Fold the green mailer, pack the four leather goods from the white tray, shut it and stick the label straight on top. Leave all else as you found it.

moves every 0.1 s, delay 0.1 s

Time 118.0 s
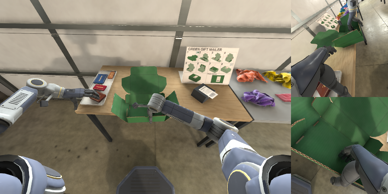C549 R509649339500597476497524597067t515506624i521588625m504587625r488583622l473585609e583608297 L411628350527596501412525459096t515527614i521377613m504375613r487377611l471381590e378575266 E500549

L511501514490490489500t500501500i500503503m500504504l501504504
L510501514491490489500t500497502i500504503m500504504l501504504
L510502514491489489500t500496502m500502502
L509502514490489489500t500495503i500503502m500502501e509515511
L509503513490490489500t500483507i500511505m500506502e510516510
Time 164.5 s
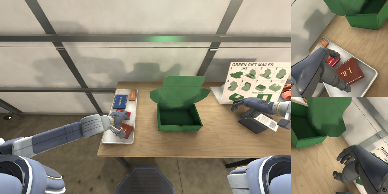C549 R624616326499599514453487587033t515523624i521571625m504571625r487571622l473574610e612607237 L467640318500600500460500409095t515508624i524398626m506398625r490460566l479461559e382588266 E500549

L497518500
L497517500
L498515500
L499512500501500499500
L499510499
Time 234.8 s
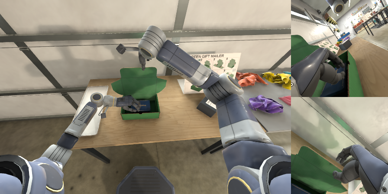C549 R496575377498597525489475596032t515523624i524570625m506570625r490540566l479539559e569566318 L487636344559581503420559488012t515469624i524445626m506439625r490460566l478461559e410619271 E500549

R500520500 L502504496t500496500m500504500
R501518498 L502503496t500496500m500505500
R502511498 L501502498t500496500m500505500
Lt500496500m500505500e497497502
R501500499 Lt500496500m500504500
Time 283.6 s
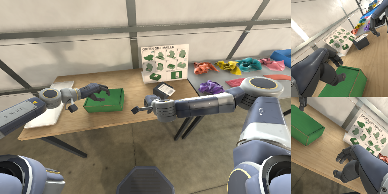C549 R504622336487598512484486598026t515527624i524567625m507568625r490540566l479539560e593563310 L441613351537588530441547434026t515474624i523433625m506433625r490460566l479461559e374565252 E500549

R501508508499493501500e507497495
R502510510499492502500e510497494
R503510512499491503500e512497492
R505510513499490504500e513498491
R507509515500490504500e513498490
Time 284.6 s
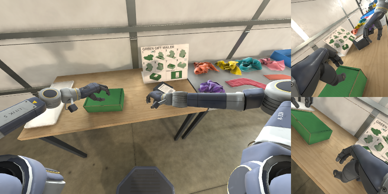C549 R510631352471596507452479585026t515527624i524567625m507568625r490540566l479539560e605558301 L441613351537588530441547434026t515474624i523433625m506433625r491460566l479461559e374564252 E500549

R526496518510490507500
R529494517511491508500
R532492515512492508500e513497485
R534490513514492507500e511496486
R535488511515493506500e510495486
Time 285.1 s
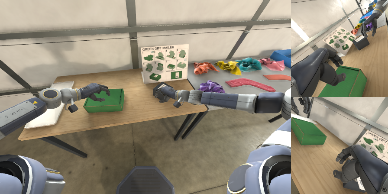C549 R525629362457588519442456569026t515527624i524567625m507568625r490540566l479539560e612556292 L441614351537588530441547434026t515474624i523433625m506433625r491460566l479461559e374565252 E500549

R535487508515494505500e508496488
R535485505515495504500e508497488
R535486502515496504500e507498489
R533487500514497504500e506499490
R530487499513497503500e505498491
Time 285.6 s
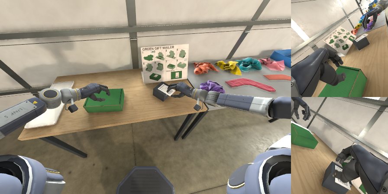C549 R544621367447576538441435548026t515527624i524567625m507568625r490540566l479539560e617553285 L441613351537588530441547434026t515474624i523433625m506433625r490460566l479461559e374565252 E500549

R526488498512497502500e504497492
R522490497510498501500e503498494
R517491497507499501500e502498496
R513493497505499501500e501499498
R508496498504499500500e500500500
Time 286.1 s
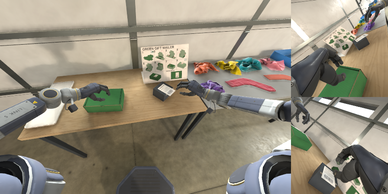C549 R556615366443566550442425532026t515527624i524567625m507568625r490540566l479539560e620552280 L441613351536588530441547434026t515474624i523433625m506433625r491460566l479461559e374565252 E500549

R503498499502500500500
R500499499
hold
hold
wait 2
R502510502502500502500m500499500e502520500 Lt500496500i500505500m500505500
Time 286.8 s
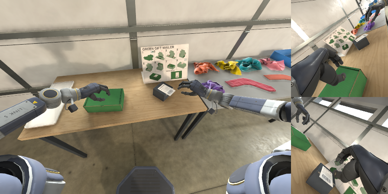C549 R558614366443564551442424530026t515527624i524567625m507568625r490540566l479539560e620552279 L441613351536588530441547434026t515474624i523433625m506433625r491460566l479461559e374564252 E500549

R505521506504500505500t500507499i500496499m499496499r500500499l500500499e502541500 Le500499501
R508531509506500507500t500501500i500498500m500498500r499500500l500501500e498556502 Lt500496500i500505500m500505500
R509536510508500508500t500509498i499495499m500496499r500500499l500500499e491560505 Lt500496500i500505500m500506500
R507534509507500508500t500498501i500501501m500501501r500500501l500500501e485551509 Li500505500m500505500
R505526507505500506500e484537511 Lt500497500i500505500m500506500
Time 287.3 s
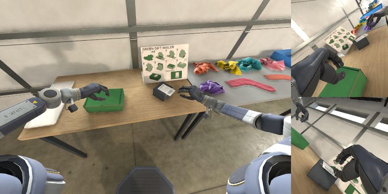C549 R561628371436552557451416522017t515532623i523564625m506564625r490540565l479539559e619573280 L441613351536588530441547434014t515468624i524440626m506440626r491460566l479461559e374564252 E500549

R502513503503500503500e490519506 Lt500496500i500505500m500506500
R500504500e496506502 Li500505500m500506500
R500499499t500499500 Lt500496501i500506500m500505500
Lt500496500
R500500500 Lt500495500
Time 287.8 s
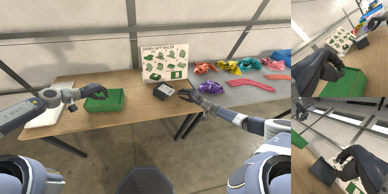C549 R561633372434547558455413519023t515528625i524566626m506566626r490540566l479539560e615583283 L441613351536588530441547434001t516464625i524447626m506449626r490460566l479461559e374564252 E500549

R495505504502501502500 Lt499494500
R490509508504501504500 Lt500491497i499505498m499505497r500500499
R488509509503500503500 Lt502478490i497512495m499511494r500500497l500500498
R488506509502500502500 Lt503477490m499511494l501500497
R488502509 Lt502483492i497509496m499508495r500500497
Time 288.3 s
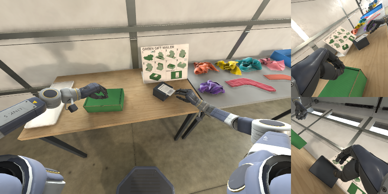C549 R557637376432542560458410516023t515528624i524566626m506566626r490540566l479539560e610589286 L441613351536588530441547434000t516457624i524451625m507451625r491460564l479461558e374564252 E500549

R489500509 Lt500492497i498504498m498503498r499500497l501499497
R489499509 Lt500500499i499500500m498499500
R490499508 Li500501500r500500497l500500498
R494499505 Li500501500m499500500r500499498l500500498
Ll500500499
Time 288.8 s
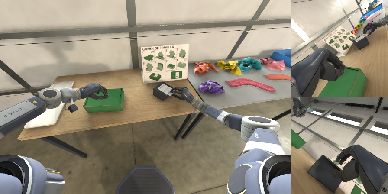C549 R551637381432541561459410515023t515528624i524566626m506566626r490540566l479539560e605592290 L441613351536588530441547434000t516459623i524449626m506450625r490460560l479460554e374564252 E500549

Lr500499500
Ll500500501
Rt500505500i500494500m500495500 Lm500501500r500500501
Rm500494500 Lt501497499
Rt500505500i500493500m500494500 Li499502499
Rt500505500i500493500m500494500
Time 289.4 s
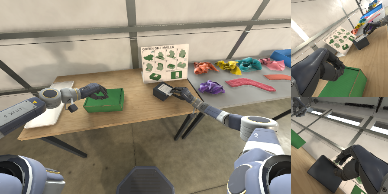C549 R551637381432541561459410515014t515532625i524561626m506561626r490540566l479539560e605592291 L441613351536588530441547434000t516459623i524450626m506450625r490459560l478460555e374564252 E500549

Rt500505500i500493500m500494500
Rt500505500i500493500m500494500 Lm501501499
Rt500505500i500498499m500494499
Rt500505500i499498499
Rt500502499i499493498m500499499
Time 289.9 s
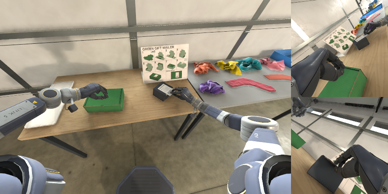C549 R552637382432541561459410515001t515538625i524554627m506553626r490540566l479539560e605592291 L441613351536588530441547434000t516459623i523450625m507450625r490459560l478460555e374564252 E500549

Rt500507498i499492498m500498499r500500498l500500498
Rt501510496i499492497m500497498r500500497l501500497
hold
Rr500500497l501501497
Rr500500497
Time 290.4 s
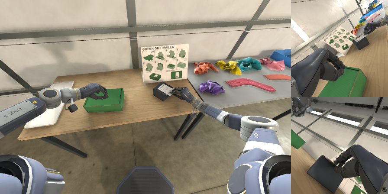C549 R551637382432541561459410515000t516538624i525554626m506552625r490540564l479539557e605592291 L441613351537588530441547434000t516459623i523450625m507450625r490459560l478460555e374564252 E500549

Rr500500497l500500498
R500500498r500500497l500500498
R502495497500500501500l500500498
R504490495r500501497l500501498
R507484492501500502500
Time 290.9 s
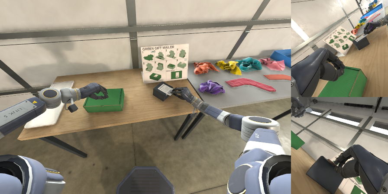C549 R552635381432540561460410515000t515539624i525553626m506551624r490540559l479540554e605592290 L441613351537588530441547434000t516459623i523450625m507450625r490459560l478460555e374564251 E500549

R510479490502500503500t500506498l500501498e512488492
R510476490502500503500t501504499i498496499r499501499l500501499
R510475491503500503500r499502500
R510470490r500501500l500500501
R508466488501500501500
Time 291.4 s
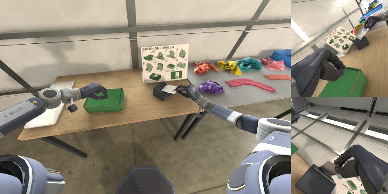C549 R557624377430535563465407512000t515539624i524551626m506552625r490542558l478541552e612586285 L441613351536588530441547434000t516459623i523450625m507450625r490459560l478460555e374564252 E500549

R499469487501502501500
R485476488501504501500e511487486
R472487491500505500500
R463497492500506500500
R459501493501507500500
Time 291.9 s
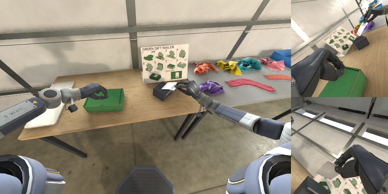C549 R550612372434534567466407514000t515539624i524551626m506552625r490542558l478541553e620579277 L441613351536588530441547434000t516459623i523450625m507450625r490459560l478460555e374564252 E500549

R459501493501507500500
R460500493500507500500e490530495
R460500493500507501500i500497499r500500501e486533496 L499499500
R459501493501507501500e480539495 L496499509501501500500
R459502494501507500500 L493499520501502501500
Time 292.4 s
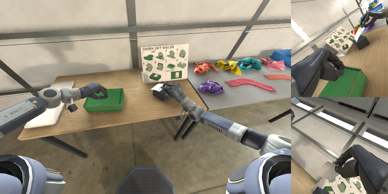C549 R527612369444533576469407518000t515539624i524551626m506552625r490542558l478541553e615594273 L441613352537588530441547434000t516459623i523450625m507450625r490459560l478460555e374564252 E500549

R459502494500507500500 L490499530502503502500
R459501493500507500500 L486499536502504502500
R460500493501507500500 L485499538502504502500
R460500493501507500500 L486498537503504502500
R459501493501507500500e444535485 L489498531503503502500
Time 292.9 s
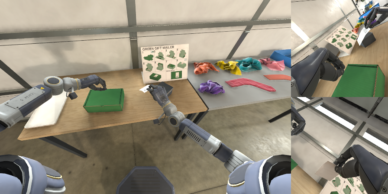C549 R505613366454533583472407521000t515539624i524551626m506552625r490542559l478541553e596620266 L434613370536588530435547440000t516459623i523450625m507450625r490459560l478460555e377568266 E500549

R459501493501507500500t502506498m499496498e444527487 L492499523502502501500
R461501493501507500500e450518492 L496499513501501501500
R462502493501507500500t502507498r500500499e461510501 L499499503
R462502493501507500500t502508498i499496499m500496498l501500499e472503513
R461501493500507500500r499501498e477498524
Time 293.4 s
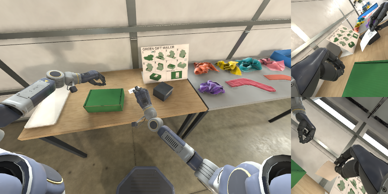C549 R483614363466532588475406524000t515540624i525551626m506551624r490542558l478541553e568633260 L431613379535588531433547443000t516459623i523450625m507450625r490459560l478460555e381570275 E500549

R460500493500507500500t501505499i499497499m500497499
R459501494501507500500t501506498m500497498
R459501493501507500500r500500501
R459500493501507500500l500500501
R459500492501507500500t502507497m499496498
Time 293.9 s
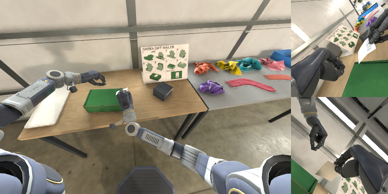C549 R462615360478532592478406527000t515539624i524551626m506552624r490543557l479541552e554630275 L431613379535588531433547443000t516459623i523450625m507450625r490459560l478460555e381570275 E500549

R459500492500507501500t502506498
R459500493500507501500t502507497e452479517
R460500493500506500500t502508497r500500499l500500499e450476512
R465500494500505500500t502509497e454477504
R472500495500505500500r500500498e459479499
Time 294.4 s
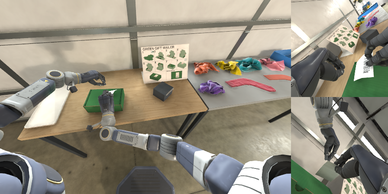C549 R440616357490531595483406529000t515539624i524550626m506551624r490542558l478541552e530620284 L431613379535588531433547443000t516459623i523450625m507450625r490459560l478460555e382570275 E500549

R484500496l500501499
Rr500501499
R501499499t502506498m500497499
Rr500500501l501500501
R501499499l501499501
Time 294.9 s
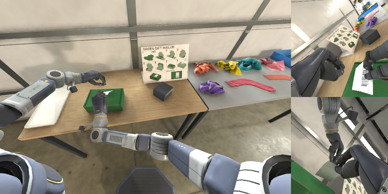C549 R434616356494531595484406530000t515539624i524550626m506551624r490543556l478542551e519614284 L431613379535588531433547443000t516459623i523450625m507450625r490459560l478460555e381570275 E500549

hold
R501502499500500501500 L500501500
R501509501500500504500 L501506501
R501514503500500506500 L501511502500501500500
R501516503499501506500 L500513502
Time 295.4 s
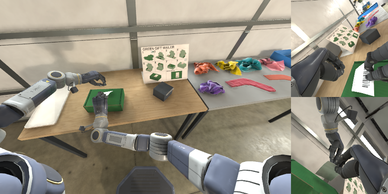C549 R434619357492531595487405530000t515539624i524550626m506551624r490543557l478541552e518614284 L431615380535588531433547443000t516459623i523450625m507450625r490459560l478460555e382571276 E500549

R500516503497500505500 L500513502
R501514503494500503500 L501512502
R502511503490499502500 L502509501
R502510503487499501500 L501504500
R502508503489499499500
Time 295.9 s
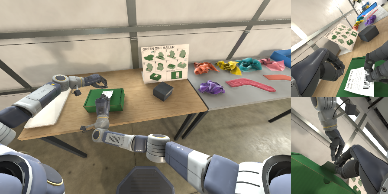C549 R434627359490541590493409541000t515539624i524550626m506551624r490543557l478541552e515613282 L431621381536588531432547443000t516459623i523450625m507450625r490459560l478460555e384576278 E500549

hold
hold
hold
R501499499
hold
R500499499500501501500
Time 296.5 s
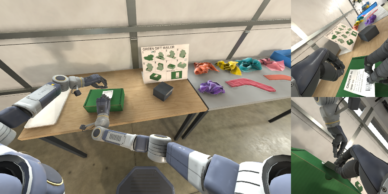C549 R434630360490548587492412547000t515539624i524550626m506551624r490543557l478541552e516614282 L431621381536588531432547443000t516459623i523450625m507450625r490459560l478460555e384576278 E500549

R498499499500505502500
R497499498500506502500
hold
R501499499
hold
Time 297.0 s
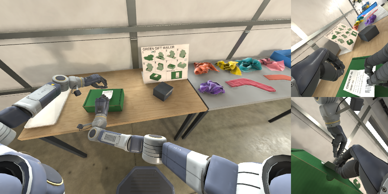C549 R433630359494548588497412548000t515539624i524550626m506551624r490543557l478541552e511610280 L431621381536588531432547443000t516459623i523450625m507450625r490459560l478460555e384576278 E500549

hold
hold
hold
R502498499
hold
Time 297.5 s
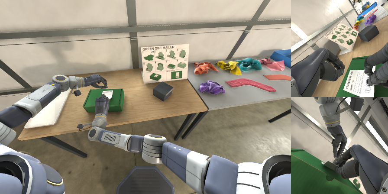C549 R432630360494548588497412548000t515539624i524550626m506551624r490543557l478541552e511610280 L431621381536588531432547443000t516459623i523450625m507450625r490459560l478460555e384576278 E500549

hold
hold
L501507500
L501514501
L501518502
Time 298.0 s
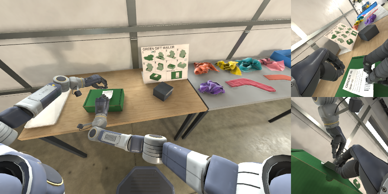C549 R433629360494548588497412548000t515539624i524550626m506551624r490543557l478541552e511611281 L431624381536588531432547443000t516459623i523450625m507450625r490459560l478460555e384577278 E500549

L501517502
L502515500
L501512499
L501511499
L501510499
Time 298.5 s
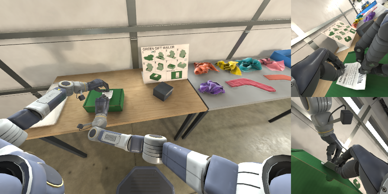C549 R433629360494548588497412548000t515539624i524550626m506551624r490543557l478541552e511611280 L431632382536588531432547443000t516459623i523450625m507450625r490459560l478460555e387582279 E500549

L501506499
Lt502485494i498509496m499508496
Lt504472486i495517492m498515491
Lt505466479i494520489m497518488r500499498l500499498
Lt504471482i494517491m497516490r500499497
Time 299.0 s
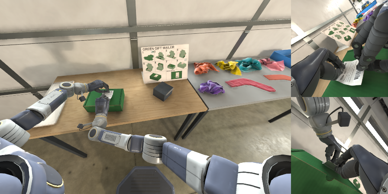C549 R433629360494548588497412548000t515539624i524550626m506551624r490543557l478541552e511611281 L431634383536588531432547443000t516453622i525450625m506452624r490459560l478460555e387584280 E500549

Lt505470481i493518491m498515491
Rt500505499i499499500m500498499r500500501l500500501 Li494519490m498515491r499499498l500499498
Rt500502500i500499500m500499500r500500501l500500501 Lr499499498
Rt500499500i500501500m500501500r500500499l500500499
Rt500497500i500502500m500502500r500500499l500500499 Li494520490
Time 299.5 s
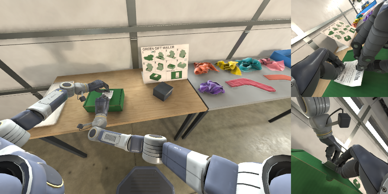C549 R433629360494548588497412548000t515538624i524551626m506551625r490543558l478541553e511611281 L431634383536588531432547444000t516451621i524449625m506453623r490457556l478458551e387584280 E500549

Rt500496500i501506502m500504500
Rt500496500i501508502m500505500 Lt503477486i495516492m498512493r500499498l500499498
Rt500489500i501516501m500511501r500499504l500500502 Lt501484491i497512495m499508496
Rt500489499i500512499l501497503 Lt500492496i497507498m499504499r500499498
Rt500489499i500510499l501498505 Lt498501499i498501500m498500501r500499498l500499498
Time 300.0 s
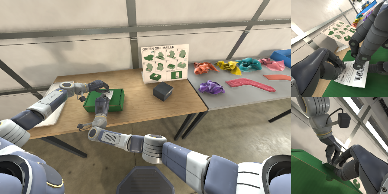C549 R433629360494548588497412548015t515530624i524559627m506560625r490542559l478541553e511611281 L431634383536588531432547444000t517452621i527451625m506453623r490457554l477457550e387584280 E500549

Ri499503499m500503500r500500502l500500503 Lt498505500i498499500m499497502r500499500l501500500
Rt499496500r500500502l500500503 Lt498504500r500501503l501502502
R500497498499500500500r500500502l500500503 Lt500489495i498506497m500504498r500502505l501503504
R501495498497500500500t499499501r500500502l501500502 Lt503475487i495513493m499511493
R501495498497499500500t499501501r500500502l501500502 Lt505467481i494517491m499515490r500500501l501500501
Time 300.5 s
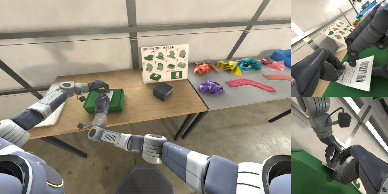C549 R433629360494549587497413549029t515521624i523565626m506565625r490541563l478539558e511611281 L431634382536588531432547444000t515455621i525452625m505453623r490458557l478459552e387584280 E500549

R501495498497499500500t499502500 Lr500499499
R501495496496500500500t500503500r500499501 L502502499500501500500r500499498l500499499
R501494493496500500500t500503500r500499501
R501494490496499500500 Lt505470482i495518490
R501493488496499500500t499502500
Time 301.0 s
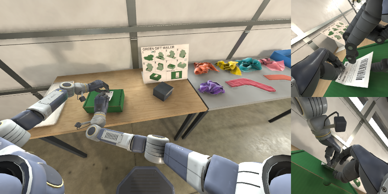C549 R433627358494555583496416555026t515524625i523565626m506565625r490541565l479539560e513612281 L431634382536588531432548444000t515452621i523451625m506453623r490457556l478458551e387584280 E500549

R501493488497499500500t500502500r500500501
R502494490496500501500t500503500e504502501 Lt503477486i496514493m498512493r500499498l500499498
R502494491496500501500t500503500 Lt502485491i497512495m498510495
R502495492497500500500 Lt500493495i499508497m498506498r500499498
Lt498501499i500504499m497502501r499499498l500499498
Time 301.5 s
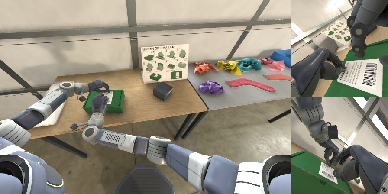C549 R433624353492560579496420560022t515528625i523565626m506565625r490540566l479539560e516615280 L431634383536588531432548444000t517452621i526451625m508452624r490456555l478457550e387584280 E500549

Lt497506500i499499500m497499502r499499499l501500500
R500499499 Li499497501m500496502r500501502l501501502
R500499499 Lt499504501r500502504l501502504
Lr500502505l501502504
Lt499503501l501501503
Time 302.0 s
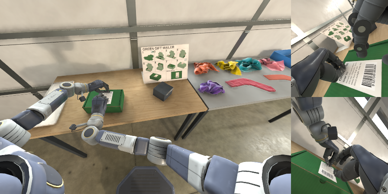C549 R433624352492561579496421561021t515529625i523565626m506565625r490540566l479539560e516615280 L431634383536588531432548444000t516455620i526449626m505452624r490458557l478459551e387584280 E500549

R501500505497500500500t500505500i500494500m500495500 Lr500500502l501501502
R499501514493501499500 Li500501500r500500501
R498503523490501499500t500505500i500493500m500495500 Ll500500501
R497505526489501499500t500505500i500493500m500495500
R498507527492501499500t500505500i500493500m500495500 Li499502499r500500501
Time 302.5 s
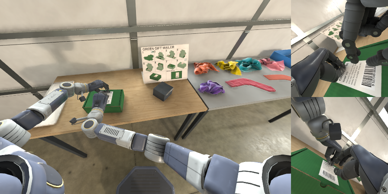C549 R432625359494570572495428570010t515534625i523558626m506559625r490540566l479539560e514612282 L431634383536588531432548444000t516455620i526449626m505452624r490458560l478460554e387584280 E500549

R498508526495501499500t500505500i500493499m500495500
R500510523t500505500m500495500
R500510517t500505500m500495500 Lm499497503
R501510510t500504499i500498499m500498499l500500499 Li500499500
R501510503t501508497i499496499m500497498r500500497l500500498
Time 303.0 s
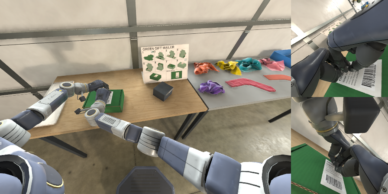C549 R431631371496574567495433574000t515540625i524551625m506552626r490540566l479539560e507604285 L431634383536588531432548444000t516456620i525451625m504453624r490458561l478460555e387584280 E500549

R501509495t501509497m500497498l501500497 Lm500496502
R501505488t500504498i499498499m500499499r500500497
R502503484r500500497l501500497 Lt499503501
R503502483t501505498i499495498m500497498r500500497
R503502482t501506498m500496498r500500497l500500498
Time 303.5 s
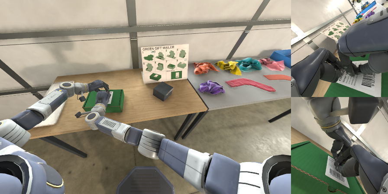C549 R431634367496574567495433574000t515544623i524551625m506552625r490540562l479539556e508605284 L431634383536588531432548444000t515456620i525451625m504452624r490458561l478460555e387584280 E500549

R502502482r500500497l500500498e506508497 Lt499503500
R502497484m500496499l500501498
R503490488t500501500i499497499m500498500r500501498 Li501498501
R502488493r499502499l500501500 Lt499503501
Rr499501500
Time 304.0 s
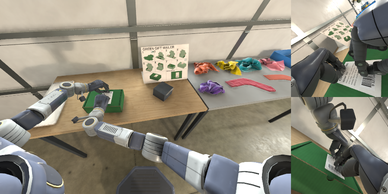C549 R432631359496574567495433574000t515543624i524551625m507551625r490541559l479540553e511610282 L431634383536588531432548444000t515457620i525450626m504452624r490458561l478460555e387584280 E500549

R501498499r500500501 Lm500497502
Rl500500501 Lt500489496i498506498m499504499
Rr500500501 L501502499t502476488i496513494m499511494r500500499
R503495497t500500499i500501500m500502500r500500501l500500501 L501497499t501482490i498509496m499507495
R507487493t500487501i501513502m500514501r500500502l500500502 L501488499t499506499i500493501m499490501r500500502l501500502
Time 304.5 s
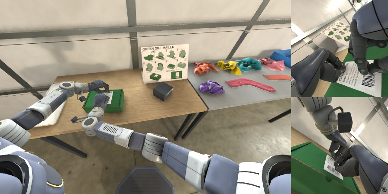C549 R432630359496574567495433574000t515542624i524550625m507551625r490541560l478540554e512611282 L431634383536588531432548444000t517453619i526453625m507453624r490458560l478460555e387584280 E500549

R513480490t500474501i501527501m501524501r500498503l500500503 L498477498500499500500t497532503i501471504m499469504r500502504l500500502
R520475488t500471500i500526500m500526500r500498504 L492472495t498541505i501463503m500465505
R527476489t500480500i499518499m499519500 L481476492499498499500t499534504i500473501m501476501r500501503l500500502
R534483491i499510498m499510499r500500502l500500502 L468482489499497499500t500516501i499487498m502488499r500500502
R538489494i499505499e529517496 L459487488499496499500t501505501i498496498m502495499r500500502
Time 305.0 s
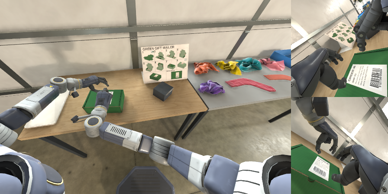C549 R442620354496574567495433574052t515513625i524579626m506581626r490539564l478540557e519617280 L424623380536588531434547442056t513489622i527418628m503420627r490460565l478460557e384578277 E500549

R540490496r500501502l501499502 L458488487498496498500t501500501l500500501
R540490496 L459489487498496498500i498500499m501500499
R540491495 L459489486498496499500l500501501
R536492495 L459488486498496499500t500499501
R529493496 L459488487498496499500l501501501
